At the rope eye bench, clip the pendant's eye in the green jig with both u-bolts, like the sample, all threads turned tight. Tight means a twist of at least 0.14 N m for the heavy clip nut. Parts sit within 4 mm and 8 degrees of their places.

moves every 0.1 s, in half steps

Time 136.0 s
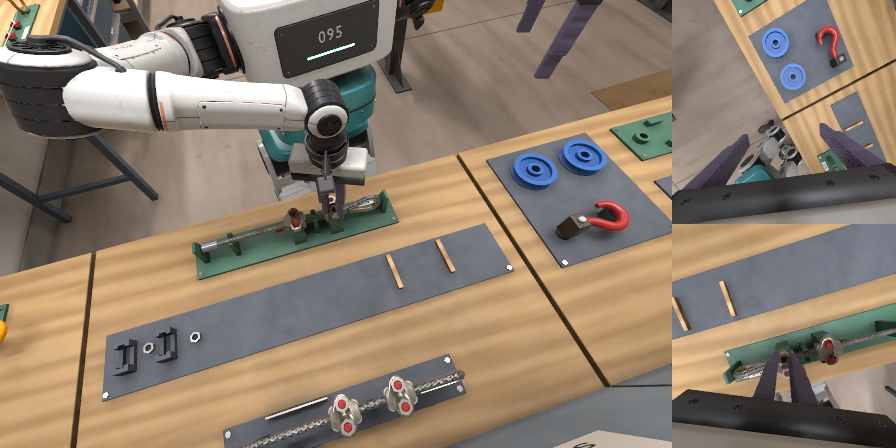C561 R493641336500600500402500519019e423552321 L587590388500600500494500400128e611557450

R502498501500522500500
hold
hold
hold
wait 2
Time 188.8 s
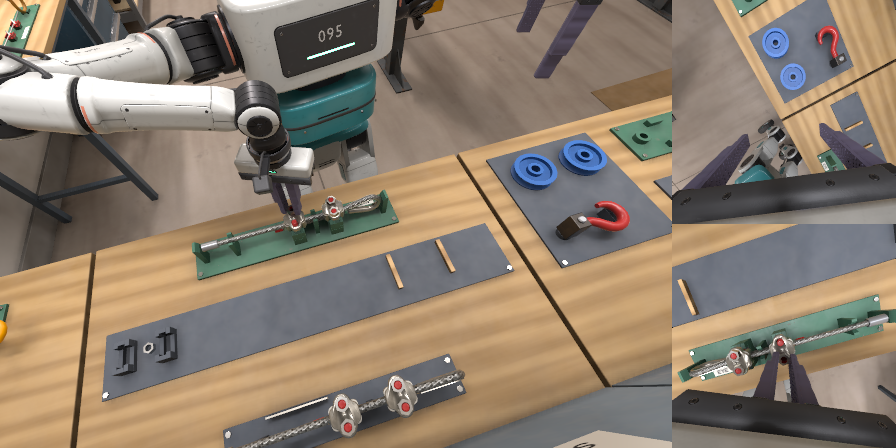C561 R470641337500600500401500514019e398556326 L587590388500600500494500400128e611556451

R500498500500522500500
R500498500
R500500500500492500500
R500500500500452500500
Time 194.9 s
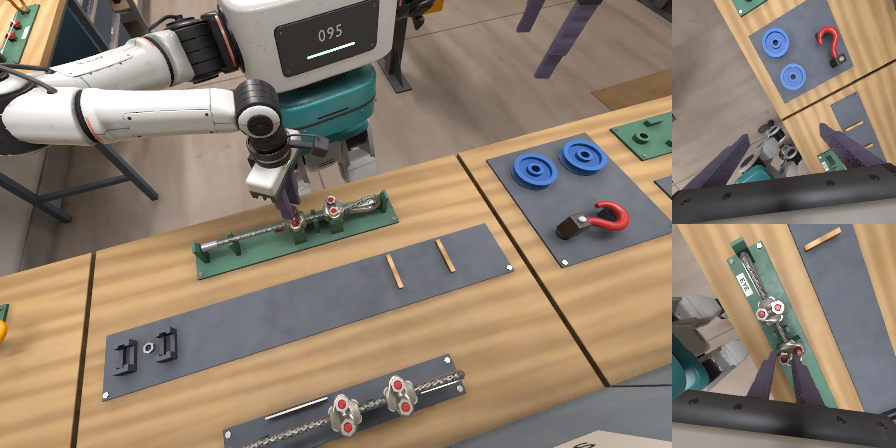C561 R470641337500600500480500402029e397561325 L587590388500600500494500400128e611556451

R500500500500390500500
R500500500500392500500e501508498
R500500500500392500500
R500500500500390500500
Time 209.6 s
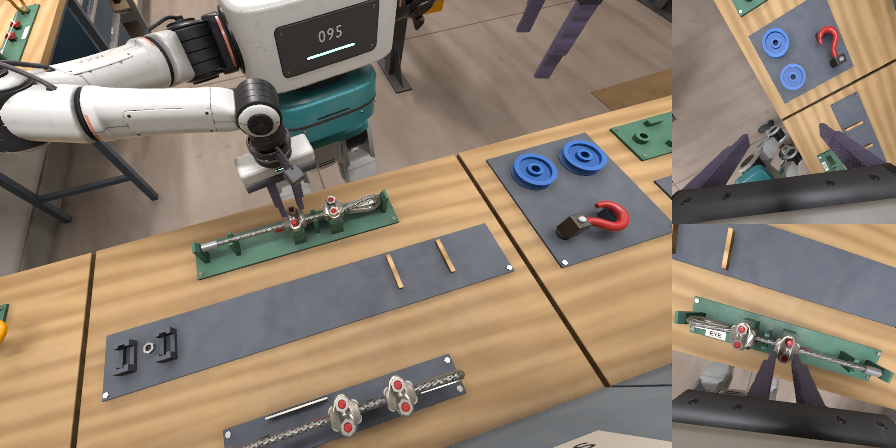C561 R470641337500600500409500459029e397560325 L587590388500600500494500400128e611556451

R500500500500390500500e497508497
R500500500500390500500
R500500500500392500500
R500500500500392500500e498508499
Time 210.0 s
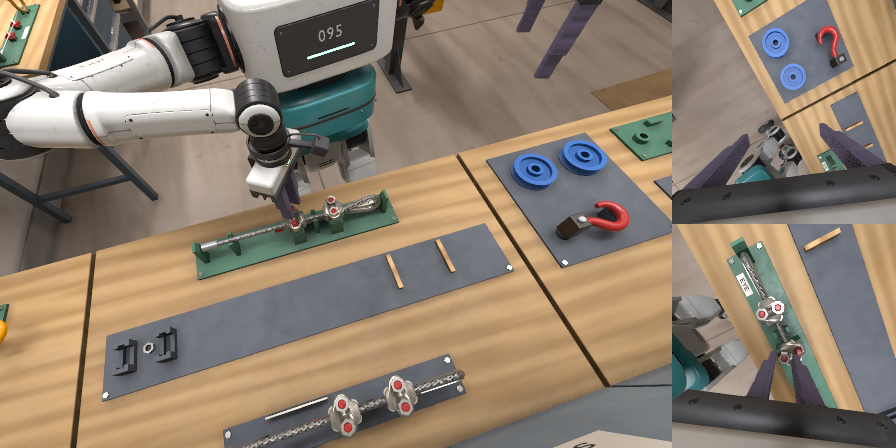C561 R470641337500600500480500402029e397563324 L587590388500600500494500400128e611556451

R500500500500392500500
R500500500500390500500
R500500500502390501500e498508496
R500500500502392501500
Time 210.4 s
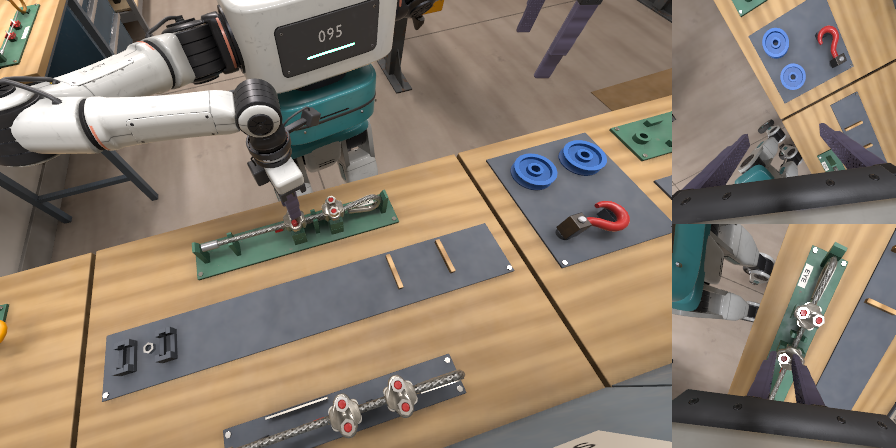C561 R470641337500600500559500420029e397565324 L587590388500600500494500400128e611556451

R500500500500392500500
R500502500500390500500e500510497
R500502500500390500500
R500506500500392500500e501506498
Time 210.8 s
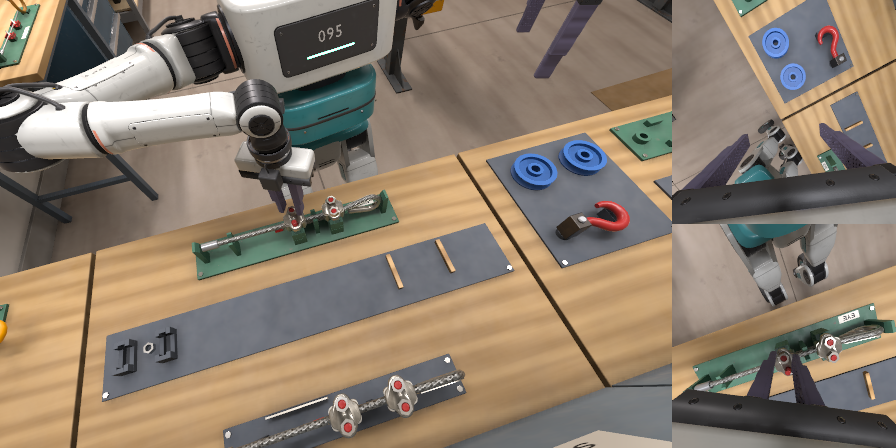C561 R470641337500600500600500490029e397567323 L587590388500600500494500400128e611556451

R500510500500392500500
R500508500500390500500
R500504500500398500484
R500500500500438500500e500500500
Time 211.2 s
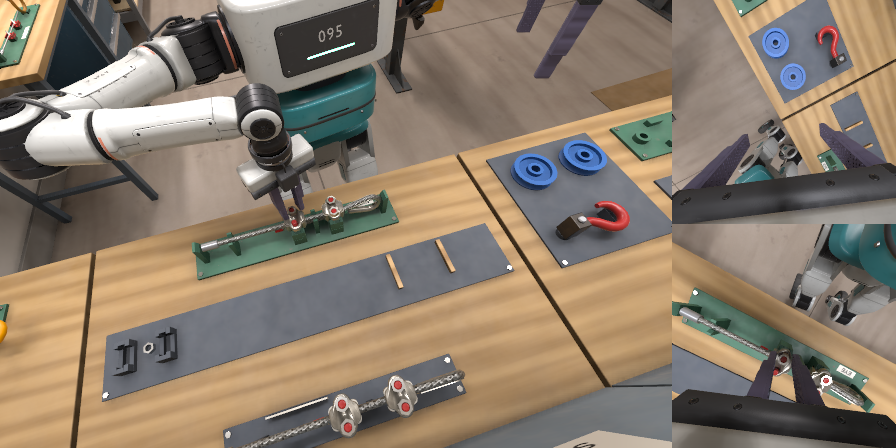C561 R470643337500600500575500566029e397570322 L587590388500600500494500400128e611556451

hold
R500500500500496500500
R500500500500500500500
hold
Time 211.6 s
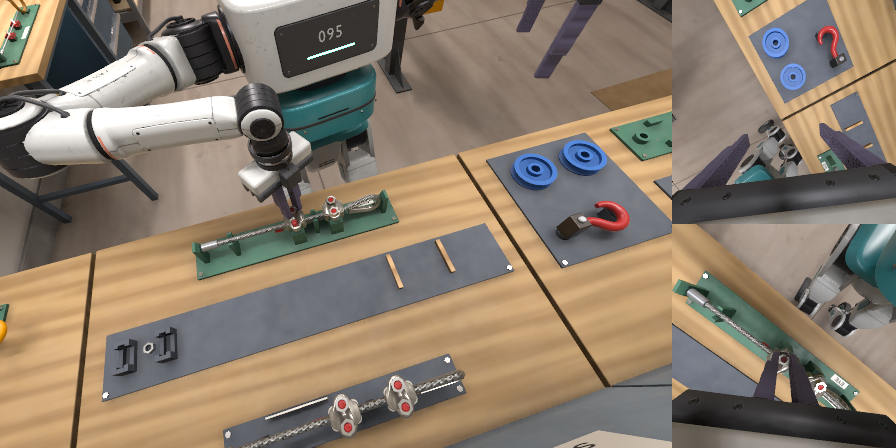C561 R470642337500600500569500573019e397569322 L587590388500600500494500400128e611556451

R500500500500508500500
R500500500500546500500
R500500500500588500500
R499500502500606500500e503490503
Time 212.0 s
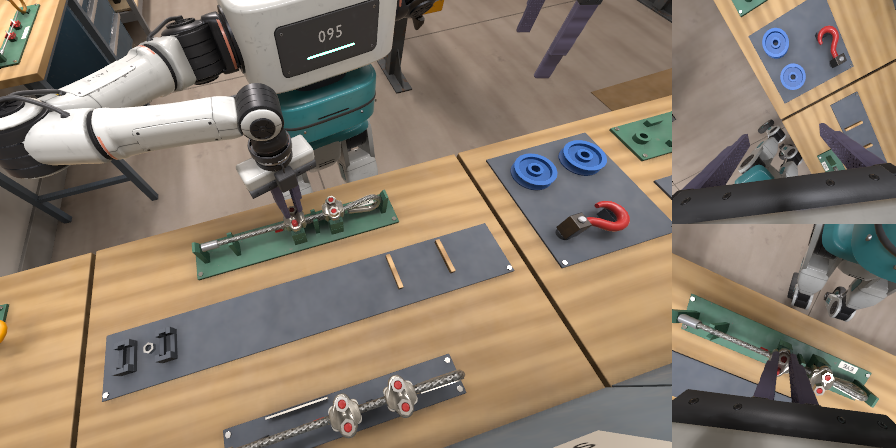C561 R470642337500600500585500553019e397569322 L587590388500600500494500400128e611556451

R499500502500608500500
R500500500500608500500
R500500500500610500500e502490501
R500500500500610500500
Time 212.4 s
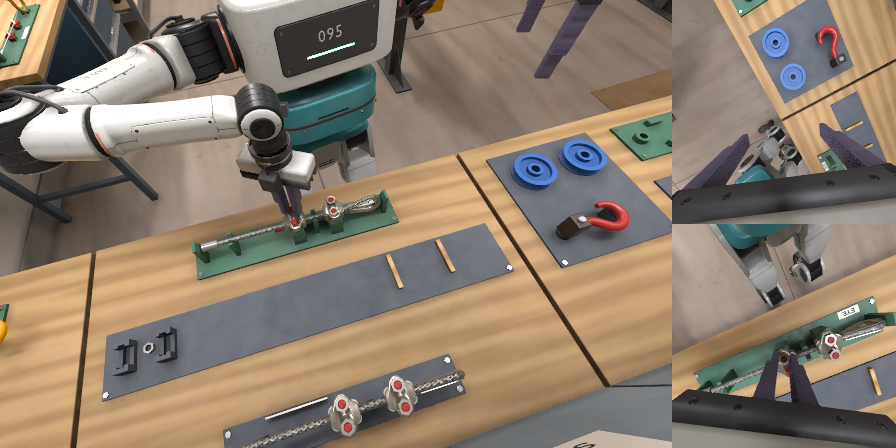C561 R470642337500600500593500463019e397567323 L587590388500600500494500400128e611556451

R500500500500608500500
R500500500500608500500e500488503
R500500500500610500500
R500500500500610500500
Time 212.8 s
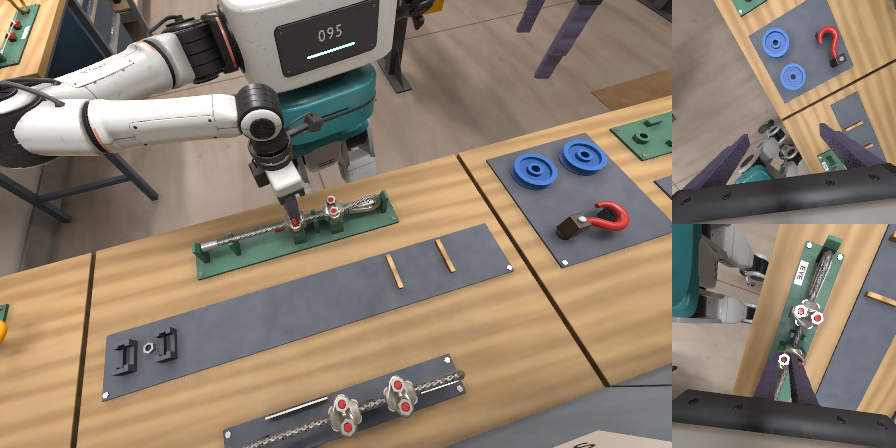C561 R470643337500600500535500406019e397565323 L587590388500600500494500400128e611556451

R500500500500610500500e497490503
R500500500500608500500
R502500501500608500500
R500500500500610500500e500490503
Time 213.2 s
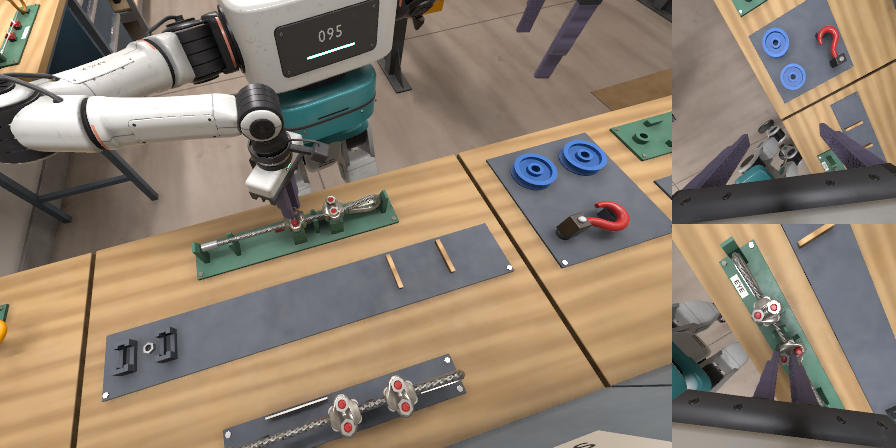C561 R470643337500600500464500407019e397563324 L587590388500600500494500400128e611556451

R500498500498610499500
R500498500498608499500e500486506
R500498500500608500500
R501498498500610500500
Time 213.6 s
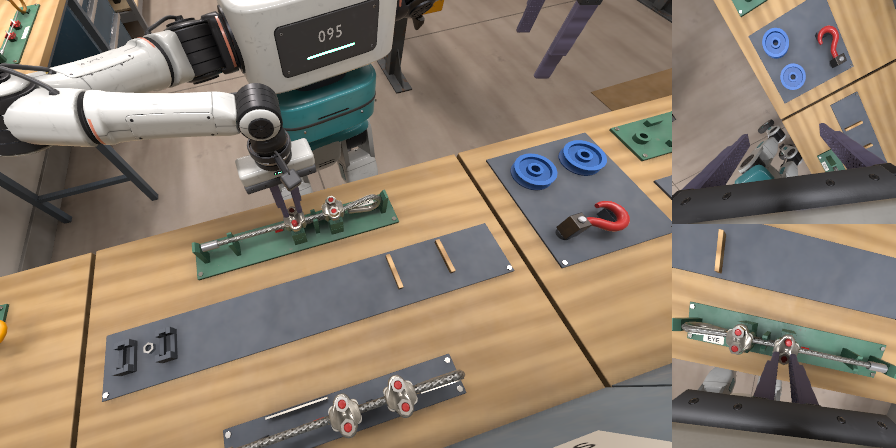C561 R470643337500600500406500465019e397561325 L587590388500600500494500400128e611556451

R501498498500602500510e503486503
R500498500500562500500
R500498500500522500500
hold
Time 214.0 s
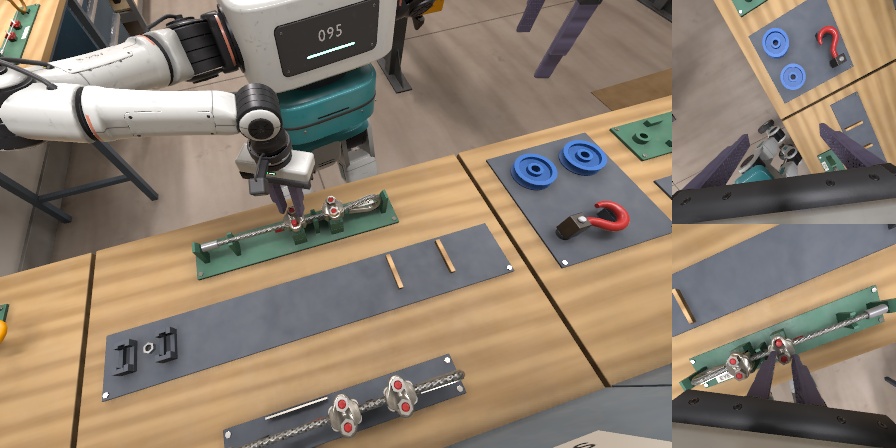C561 R470642337500600500403500523029e398559325 L587590388500600500494500400128e611556451

hold
hold
R500494500500456500500
R500490500500412500500
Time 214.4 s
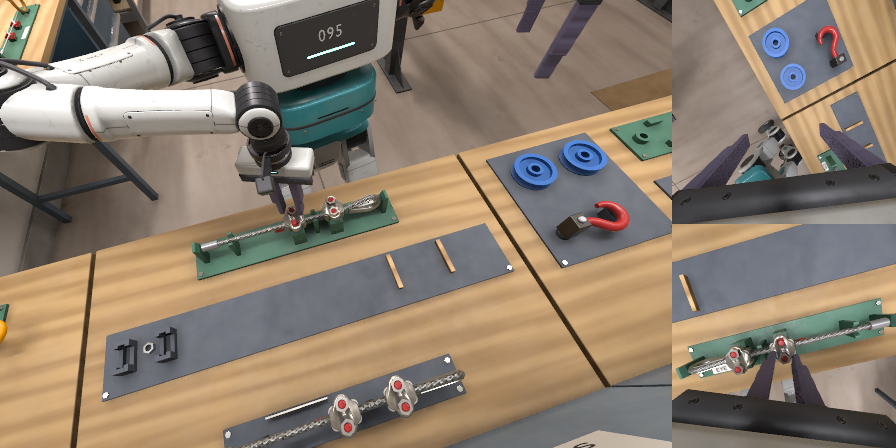C561 R470641337500600500400500501029e397559325 L587590388500600500494500400128e611556451

R500492500500398500500e498506499
R500498500500398500500e498504499
R500500500500398500500
R500500500500398500500
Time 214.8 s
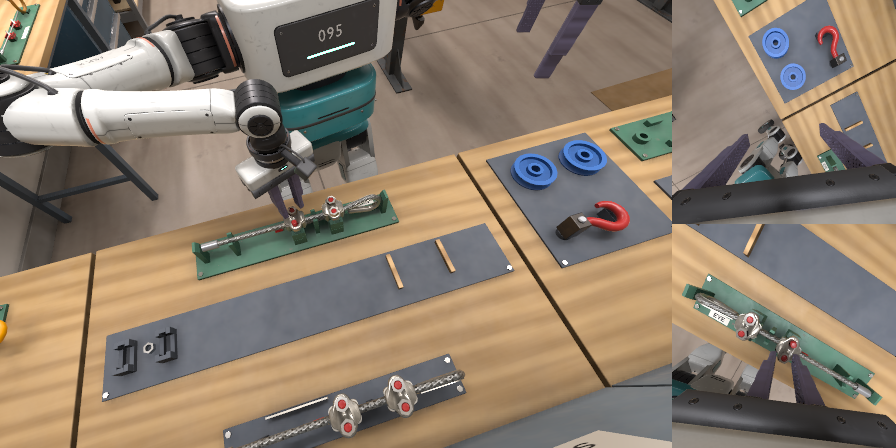C561 R470641337500600500429500430029e397561324 L587590388500600500494500400128e611556451

R500500500500398500500
R500500500500398500500e498506499
R500500500500398500500
R500500500500398500500
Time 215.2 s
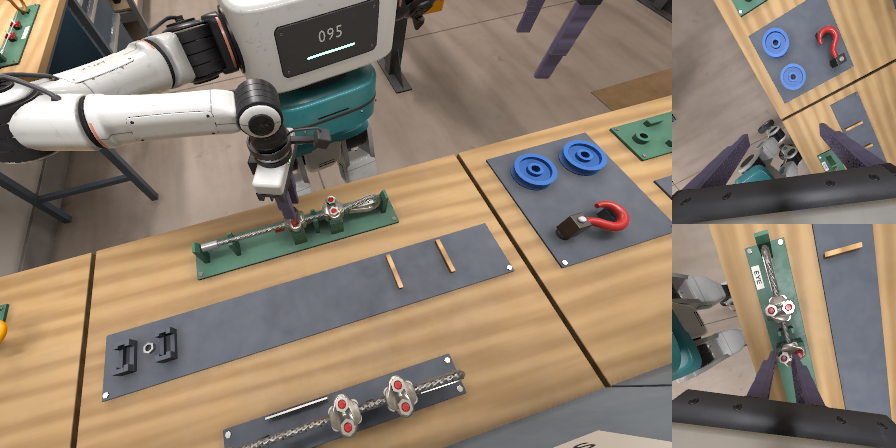C561 R470641337500600500499500400029e397563324 L587590388500600500494500400128e611556451

R500500500500398500500e497508497
R500502500500398500500
R500506500500398500500
R500512500500398500500e500510497
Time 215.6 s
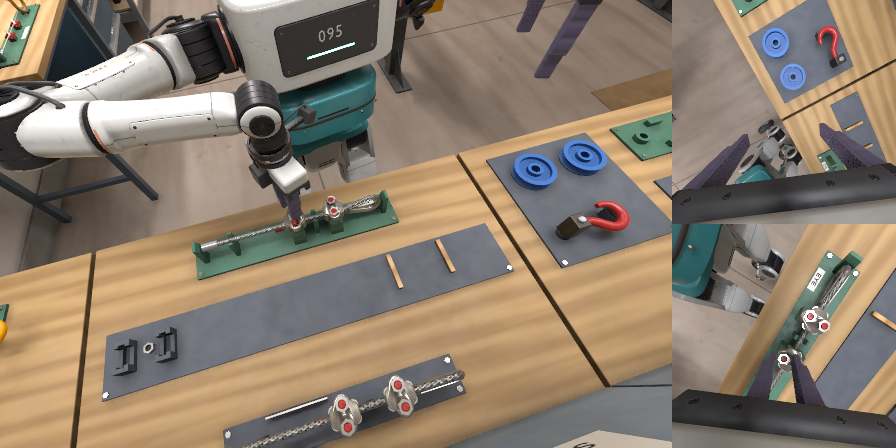C561 R470642337500600500570500429029e397566323 L587590388500600500494500400128e611556451

R500508500500398500500e501504498
R499506502502404501484
R500502500502442501500
R500500500500480500500
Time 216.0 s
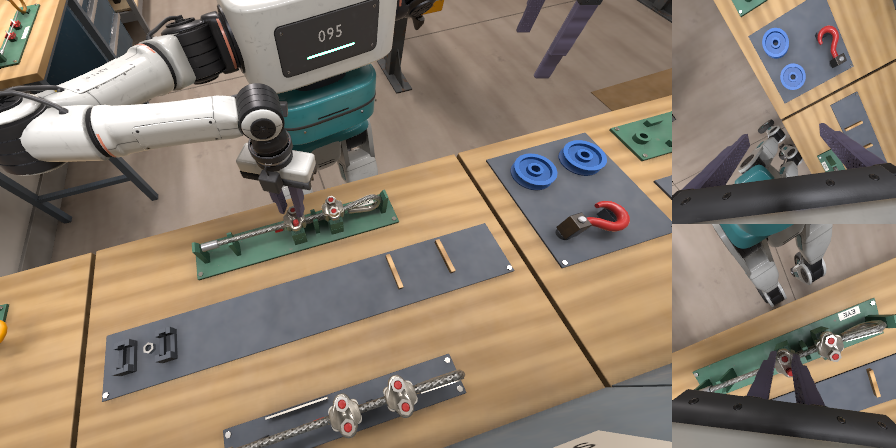C561 R470643337500600500597500476029e397568323 L587590388500600500494500400128e611556451

hold
hold
hold
R500500500500508500500
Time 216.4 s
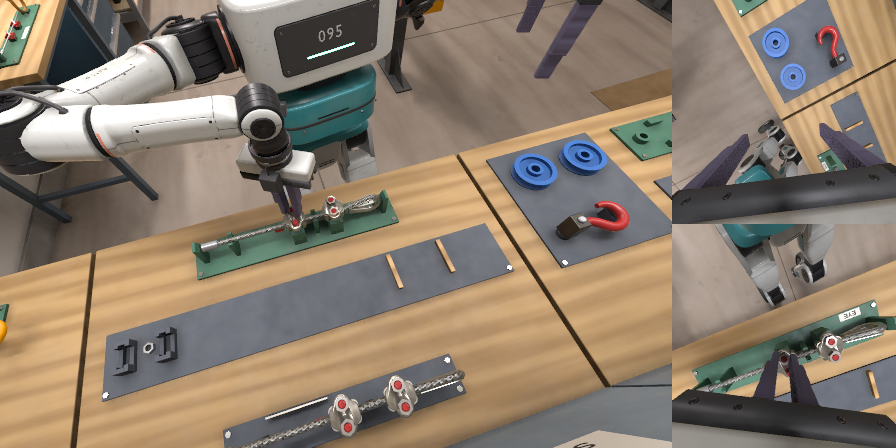C561 R470643337500600500597500476019e397568323 L587590388500600500494500400128e611556451

R500500500500544500500
R500500500500582500500
R500500500500600500500e500488503
R500500500500602500500
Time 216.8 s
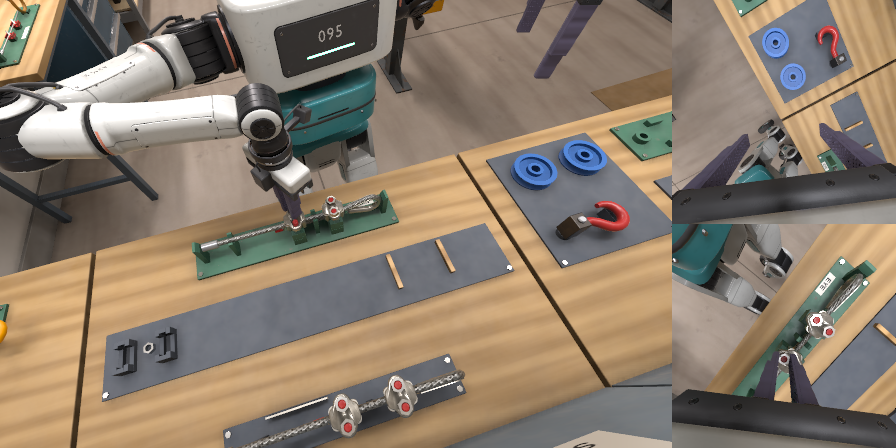C561 R470643337500600500565500424019e397567323 L587590388500600500494500400128e611556451

R500500500500602500500
R500500500501602498500e496490505
R500500500501602498500
R500500500500602500500
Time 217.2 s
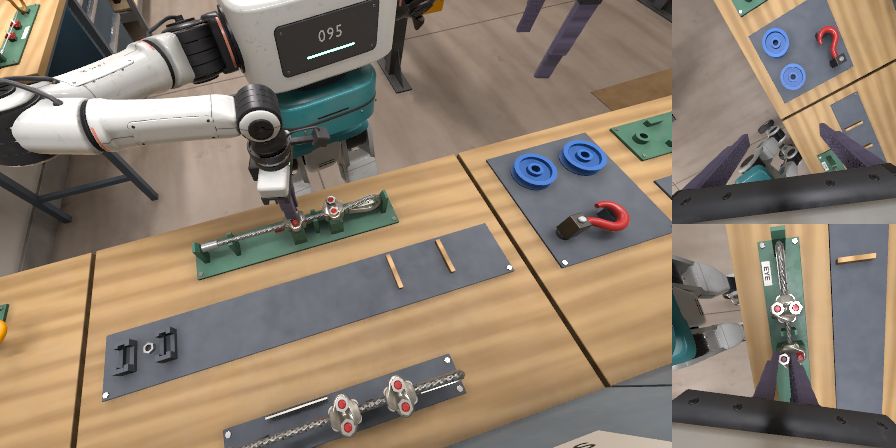C561 R470643337500600500503500400019e397565324 L587590388500600500494500400128e611556451

R502500501500602500500
R502500501500602500500e503488503
R500500500500602500500
R500500500500602500500
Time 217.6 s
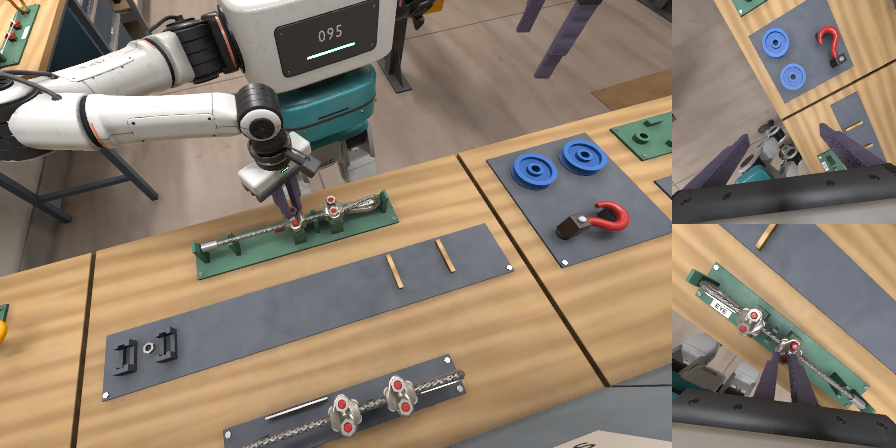C561 R470643337500600500431500427019e397563324 L587590388500600500494500400128e611556451

R500500500500602500500e500490503
R500500500500602500500
R500498500500602500500
R500498500500596500510e500488503
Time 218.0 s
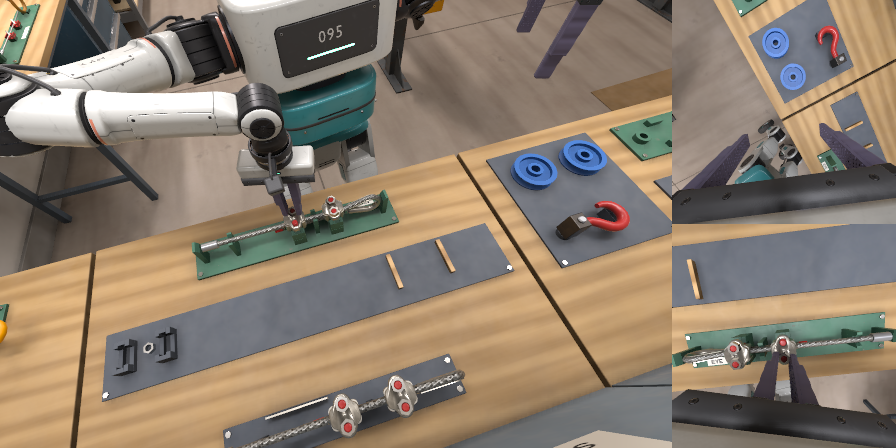C561 R470643337500600500400500506019e398561324 L588590388500600500494500400128e611556451

R500498500500560500500
R500498500500522500500
hold
hold
hold
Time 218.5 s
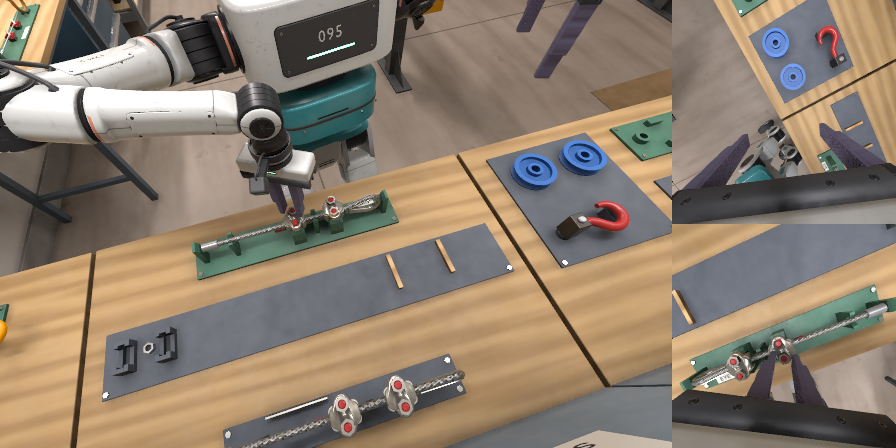C561 R470642337500600500403500524029e398560325 L587590388500600500494500400128e611556451

hold
hold
R492474493500492500500
R479452482500482500500
R451466453500458500500
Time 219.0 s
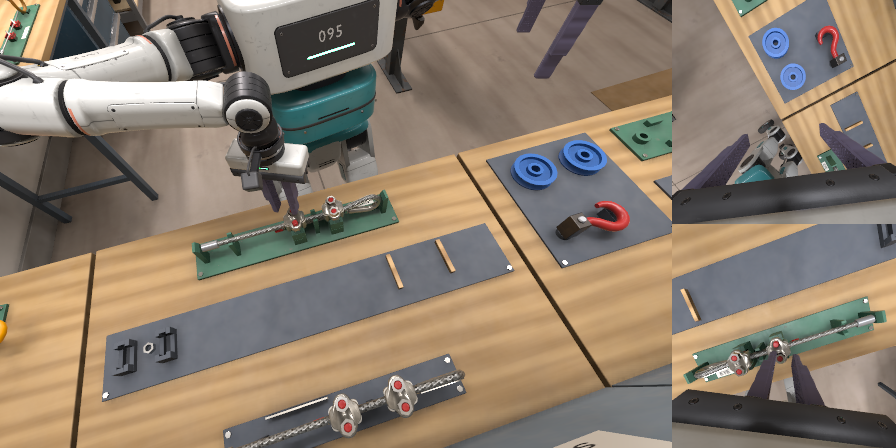C561 R468637335500600500402500517029e394559327 L588590388500600500494500400128e611556451

R422490425500434500500
R405502411500422500500e413548549
R404502409500420500500
R407502409499418502500
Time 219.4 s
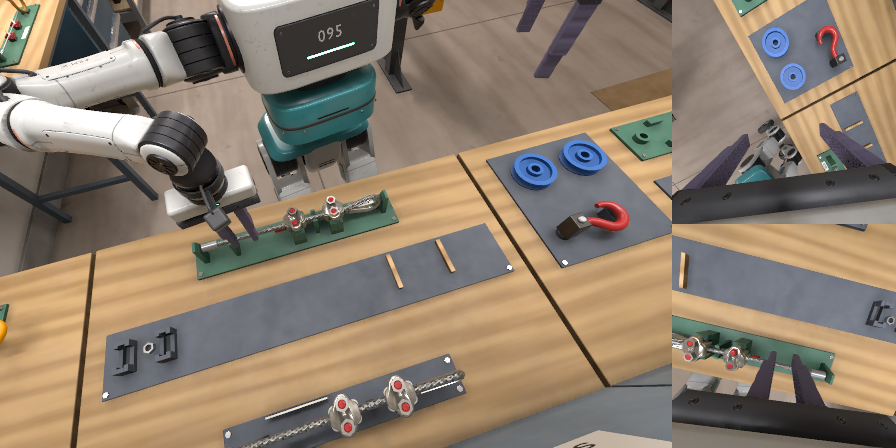C561 R447636315501600501410502456029e376569337 L587590388499600500494500400128e611556451

R405504408499418502500
R404502406499418502500
R405502408497418503500
R407502406496418502500
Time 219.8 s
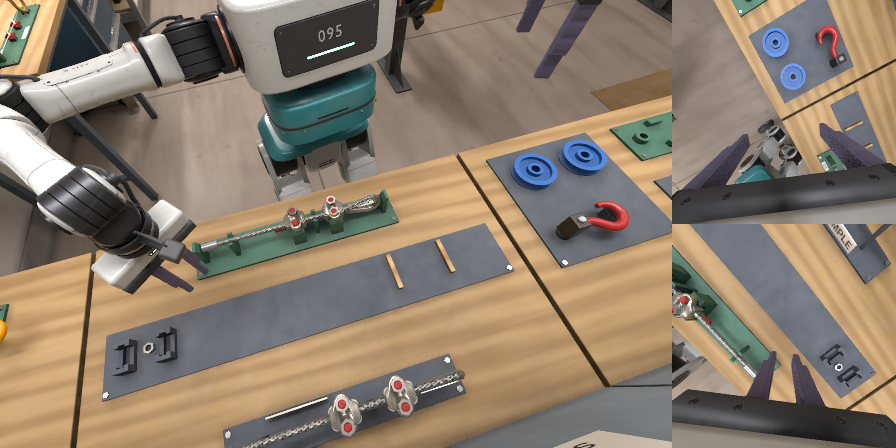C561 R426636294501600501453501412029e369576343 L587590388500600500494500400128e611556451

R407502406499420502500
R407502409499420502500e508494491
R414504413499424502500e512488489
R425514425496434502500
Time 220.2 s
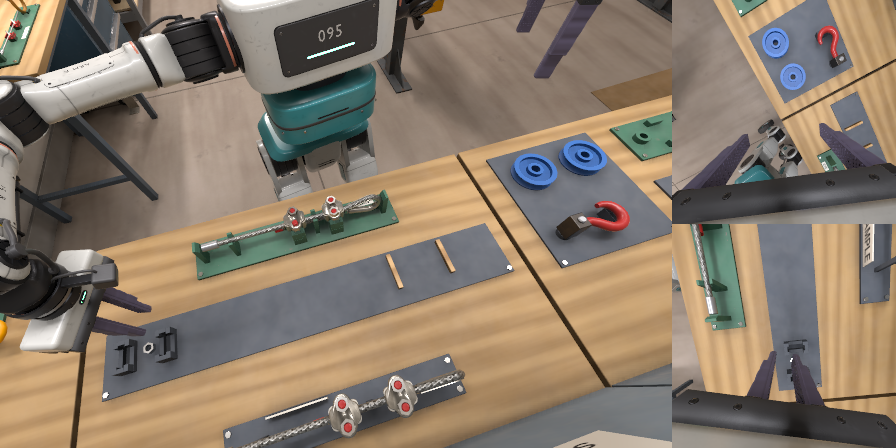C561 R408637278501600502503502400029e370576342 L587590388500600500494500400128e611556451

R442524439496448502500
R466536463497470503500
R489544485
R500536494499498502500
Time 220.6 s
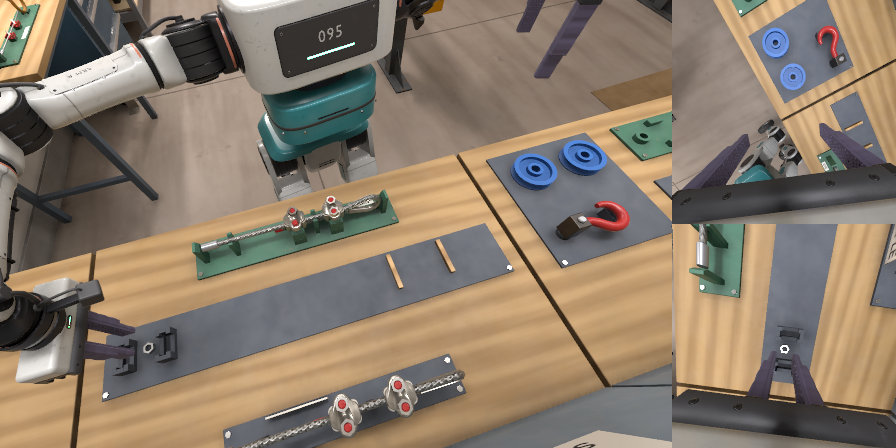C561 R399644269500600501528501404029e372576339 L587590388500600500494500400128e611556451

R501522498
R501514498
R500512500
R500508500
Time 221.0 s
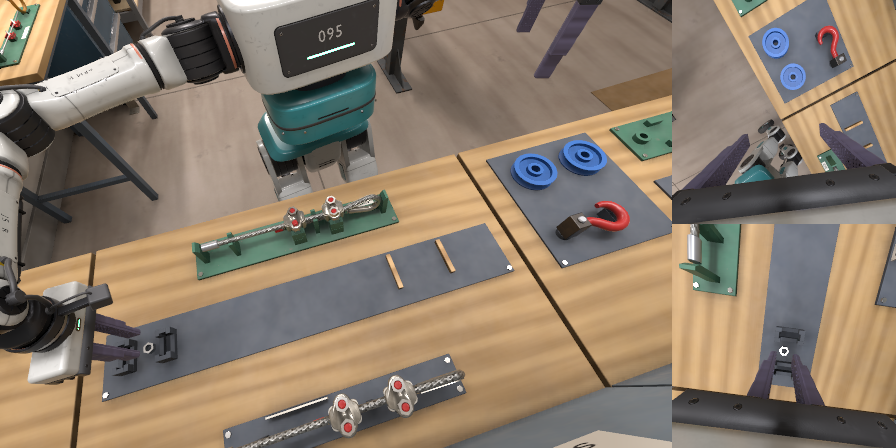C561 R399648269500600501528501404029e373577339 L587590388500600500494500400128e611556451

hold
hold
hold
R500508500500476500496
R500516500500454500500
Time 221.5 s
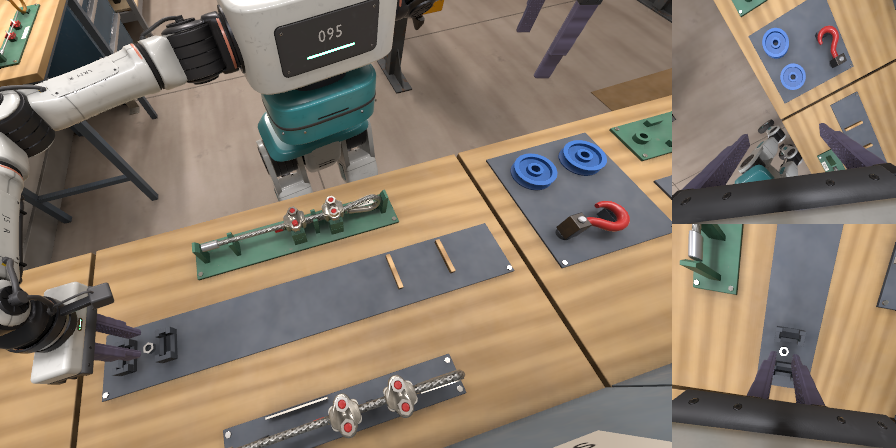C561 R399649269500600501535501406029e373578339 L587590388500600500494500400128e611556451

R500522500498448499500
R500524500498454499500
R500532500500472500500
R500538500
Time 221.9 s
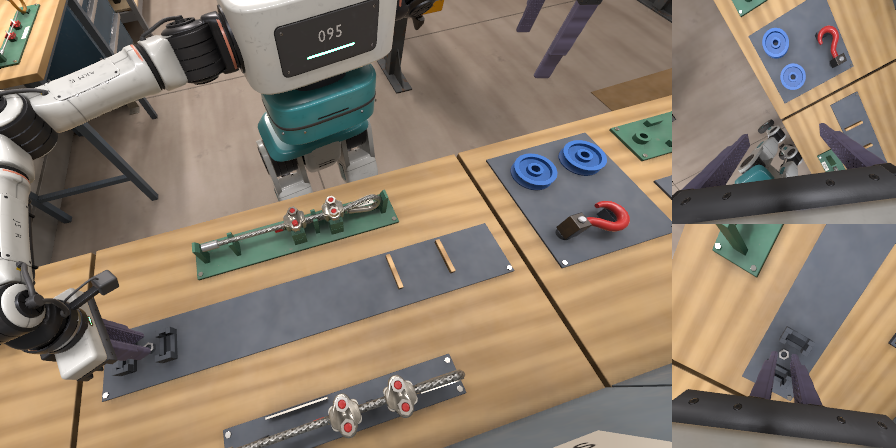C561 R399654269500600500562500421025e372579339 L587590388500600500494500400128e611556451

R500534500
R500524500
R500512500
R500506500500500500476
